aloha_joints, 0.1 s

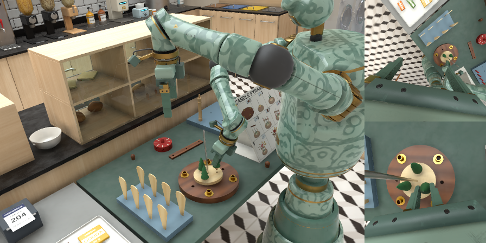R joints 91 -4 -119 99 -144 94 -63, 385 20 100, 33 -17 -93, -54 -84 -3, 24. L joints 135 38 -113 78 162 -123 79, 507 266 480, 0 0 -100, 0 -100 0, 110. Torso joints 368. Base. Camera 374 1056 853, 12 -87 -48, -99 -9 -7
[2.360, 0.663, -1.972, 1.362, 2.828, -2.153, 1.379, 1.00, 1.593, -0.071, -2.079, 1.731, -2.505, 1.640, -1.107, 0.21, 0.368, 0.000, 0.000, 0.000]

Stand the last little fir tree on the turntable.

[2.360, 0.662, -1.972, 1.361, 2.828, -2.153, 1.379, 1.00, 1.577, -0.065, -2.079, 1.709, -2.492, 1.621, -1.126, 0.00, 0.368, 0.000, 0.000, 0.000]
